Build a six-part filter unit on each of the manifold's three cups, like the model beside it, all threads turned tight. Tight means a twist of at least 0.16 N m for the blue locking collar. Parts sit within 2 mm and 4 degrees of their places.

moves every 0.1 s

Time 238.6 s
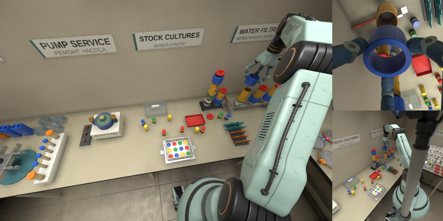C555 R626616385500600499431499428055t500464646i531517646m470517646e585547310 E491554

Rm510496498
R500501500
R500500500501500500500
hold
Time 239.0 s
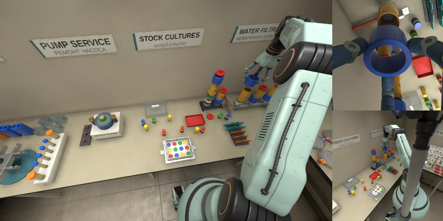C555 R627617386500600500431500428055t500465646i531517646m470518646e585547310 E491554

hold
R504506498
R508512497
R509518497499500501500
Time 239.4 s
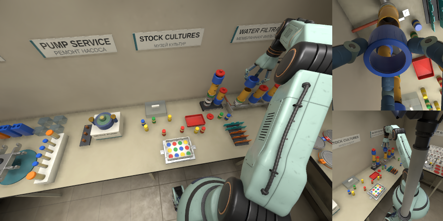C555 R628620385500600500431500428055t500465646i531517646m470518646e586548310 E491554

R507522497
R504526498
R501526500
R500523500
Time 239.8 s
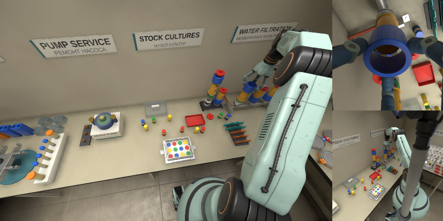C555 R630630384499600499431499428055t500465646i531517646m470518646e588551311 E491554

R500518500
R500512500
R500508500
hold
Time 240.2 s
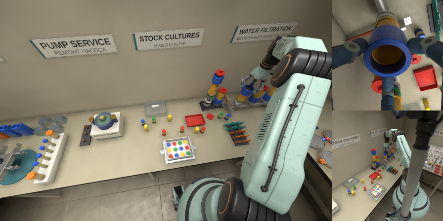C555 R630636385499600499431499428055t500465646i531517646m470518646e588553312 E491554

R500501500
hold
hold
R501502500
R501504500
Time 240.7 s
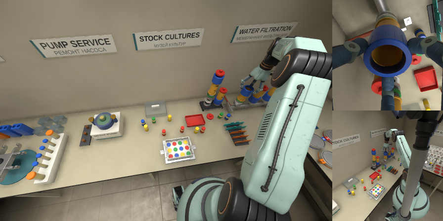C555 R630637385499600499431499428055t500465646i531517646m470518646e589553313 E491554

R501505500
R500505500
R500506500
R500507500
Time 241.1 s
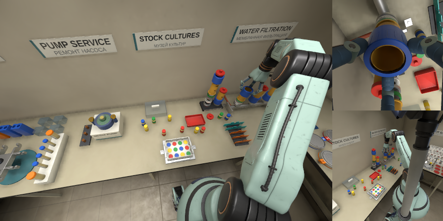C555 R631639385499600499431499428055t500465646i531517646m470518646e589554313 E491554

R500510500
R500512500
R500516500
R500520500
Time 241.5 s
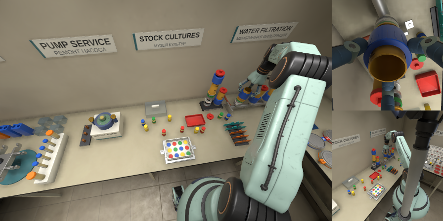C555 R631645385499600499431499428055t500465646i531517646m469518646e589556314 E491554

R500519500
R500516500i489495497m510495497
R500513499
R500512499
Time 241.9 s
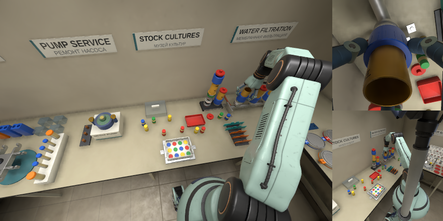C555 R630652385499600499431499427055t500465646i530518646m469518646e590559315 E491554

R500511500
R500510500
R500509500
R500507500
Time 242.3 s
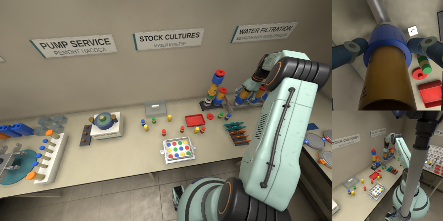C555 R630656385499600500431499427055t500465646i530518646m469518646e591560316 E491554

R500506500
R500504499
R500503499
hold
hold
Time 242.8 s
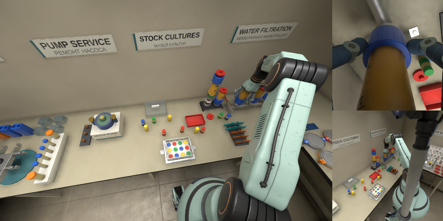C555 R630658385499600500431499427055t500464647i529518646m469517646e591561316 E491554

R500501499500501500500t500510497i489493497m515495496
R500500500500503499500t500515495i483490494m521491493
R500500500500516499500t500516495i482489493
R500500499500532500500i481489493
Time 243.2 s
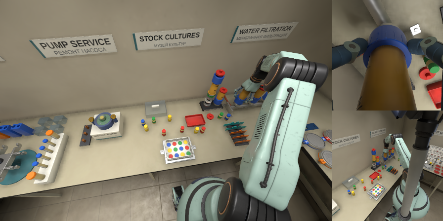C555 R630658385500600500420500440054t500465646i529517646m470518646e590561316 E491554

R500500499500546500500
R500500499500554500500
R500500499500558500500m521490492
R500500500500559500500
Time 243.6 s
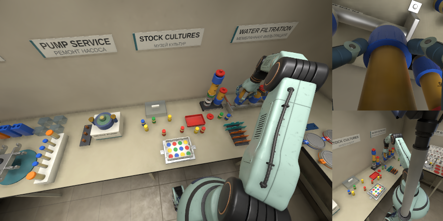C555 R630658385500600500401500516054t500465646i529518646m470518646e590561316 E491554

R500500500500558501500
R501500499500559501500
R501500499500559500500
R500500499500559500500
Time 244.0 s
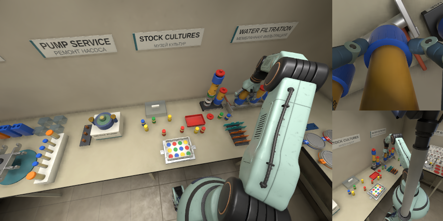C555 R630658385500600500450500586054t500466646i530518646m470519646e590561316 E491554

R500500500500560501500
R500500500500559501500
R500500500499558500500
R500500500499558500500i480488492m519488493
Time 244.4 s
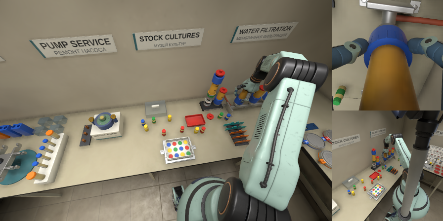C555 R630658385500600500535500594054t500466646i530518646m471519646e590561316 E491554

R501500499500559500500
R501500499500559501500
R500500499500558501500
R500500500500559500500
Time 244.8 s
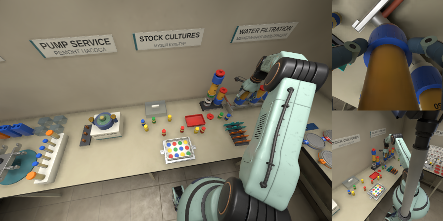C555 R630658385500600500594500533054t500465646i531517646m471518646e590561316 E491554

R500500500500559500500
R500500499500559501500
R501500499500559501500
R501500500500559501500
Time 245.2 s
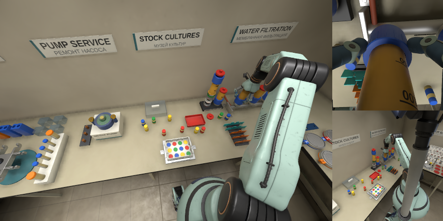C555 R630658385500600500585500448054t500465646i531517646m471517646e590561316 E491554

R500500500500559501500i479490492m518489493
R500500500500558500500
R500500500500559500500
R500500499500557501500
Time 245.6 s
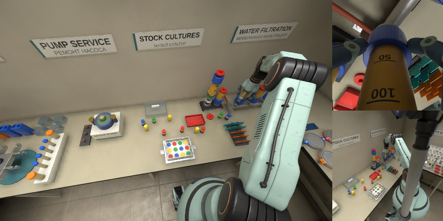C555 R630658385500600500515500401053t500465646i530517646m471517646e590561316 E491554

R501500499500550501500
R501500500500540501500t500512496i484492495m514492495
R500500500500524500500t500504499i495497499m505497499
Rt500499500i501500500m500501500
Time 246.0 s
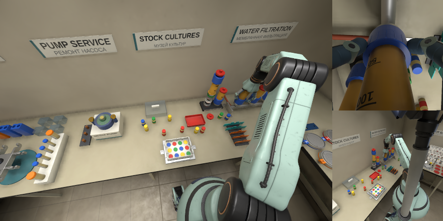C555 R630658385500600500466500406055t500464646i530517646m469517646e590561316 E491554

Rt500497500i503501500m498502500
Rt500496500i504502500m497502500
hold
Rt500499500m498501500
hold
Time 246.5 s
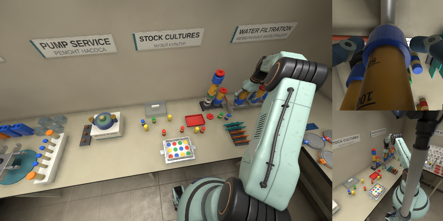C555 R630659385500600500466500406062t500460646i534519646m467519646e590561316 E491554

R500500500m499501500
Rt500499500i501501500m499501500
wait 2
R500500500500482500500
R500500500500463500500
R500500500500451500500
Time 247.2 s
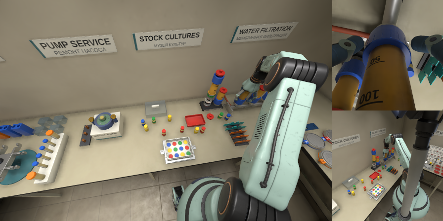C555 R630658385500600500493500400065t500459646i535520646m465520646e590561316 E491554

R500500500500445499500
R500500500500442499500
R500500500500441500500
R500500500500441500500
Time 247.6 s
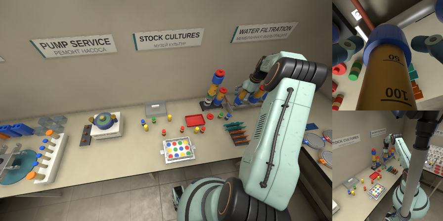C555 R630658385500600500561500421065t500459646i535520646m465520646e590561317 E491554

R500500500500441500500
R500500500500441500500
R500500500500441500500
R501500500501441500500
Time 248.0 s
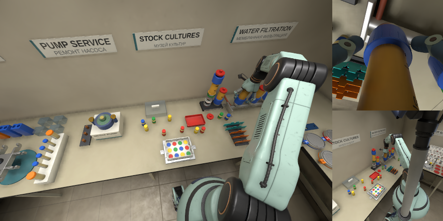C555 R630658385500600500600500508065t500459646i535520646m465520646e590561317 E491554

R500500500501441500500
R500500499500441499500
R500500500500442499500
R500500500500441500500
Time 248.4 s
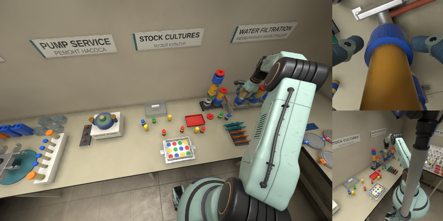C555 R630658385500600500566500575065t500459646i535520646m465520646e590561316 E491554

R500500500500441500500
R500500500500442499500
R500500500500441499500
R500500500500441500500
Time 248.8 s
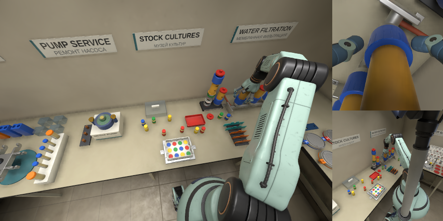C555 R630658385500600500473500596065t500459646i535520646m465520646e590561316 E491554

R500500500500443500500t500505500i497498500m504498500
R500501500500448499500
R500500500500456499500i496498500m504498500
R500500500500474500500t500505500i497498500m499500500
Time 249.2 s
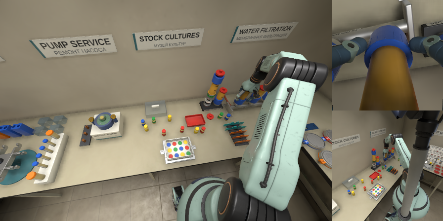C555 R630659385500600500417500556059t500463646i533519646m467519646e590561317 E491554

R500500500500494500500t500505500i497498501m500501500
R500500500500517500500t500501500i500500501m501500500
R499500500500535501500t500504499i494496499m508495499
R499501500500548501500t500508497i488493496m514491496
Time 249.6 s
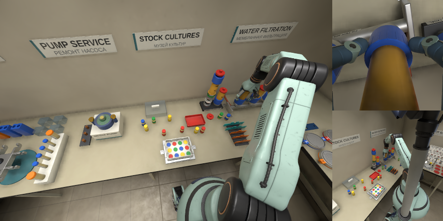C555 R630658385500600500419500559058t500465647i532518647m467519647e590561317 E491554

R500501500500555500500t500512496i484492494m517490494
R500500500500558500500m515491495
R500500500500559501500
R500500500500559501500
